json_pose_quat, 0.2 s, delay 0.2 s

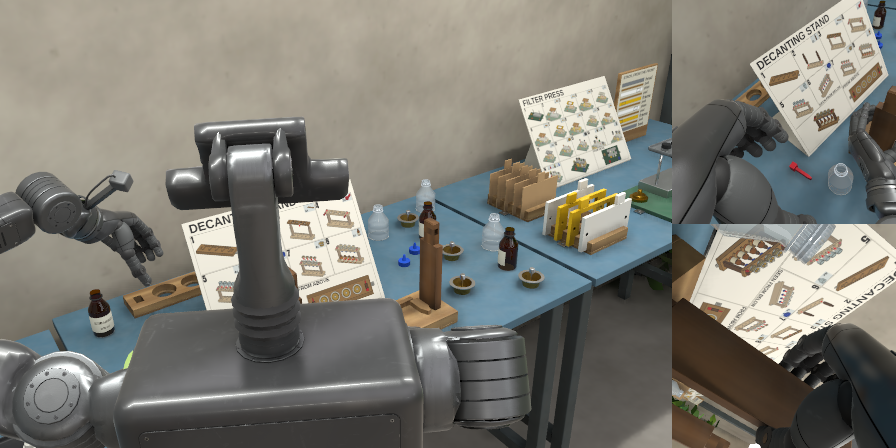R 549 11 157, 51 -86 -1, 86 51 -2, 50, tips 16 14 124, 21 79 126, 4 80 125, -13 79 121, -27 89 109. L 439 232 347, 0 -42 -91, -100 0 0, 73, tips 15 -3 125, 21 -90 126, 3 -91 125, -13 -91 122, -28 -92 108. Base. Camera -563 -50 910, 89 -3 -45, -6 -100 -4
{"right": {"position": [0.549, 0.011, 0.157], "rotation": [0.607, 0.345, 0.622, -0.355], "gripper": 0.050, "thumb": [0.016, 0.014, 0.124], "index": [0.021, 0.079, 0.126], "middle": [0.004, 0.080, 0.125], "ring": [-0.013, 0.079, 0.121], "little": [-0.027, 0.089, 0.109]}, "left": {"position": [0.439, 0.232, 0.347], "rotation": [0.151, 0.692, -0.689, 0.154], "gripper": 0.073, "thumb": [0.015, -0.003, 0.125], "index": [0.021, -0.090, 0.126], "middle": [0.003, -0.091, 0.125], "ring": [-0.013, -0.091, 0.122], "little": [-0.028, -0.092, 0.108]}, "base": [0.000, 0.000, 0.000]}

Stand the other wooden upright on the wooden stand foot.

{"right": {"position": [0.548, 0.011, 0.148], "gripper": 0.035, "thumb": [0.015, 0.048, 0.115], "index": [0.020, 0.061, 0.122], "middle": [0.004, 0.068, 0.123], "ring": [-0.012, 0.075, 0.121], "little": [-0.027, 0.089, 0.110]}, "left": {"rotation": [0.151, 0.692, -0.689, 0.153], "gripper": 0.072, "index": [0.021, -0.091, 0.125], "middle": [0.004, -0.091, 0.125]}}
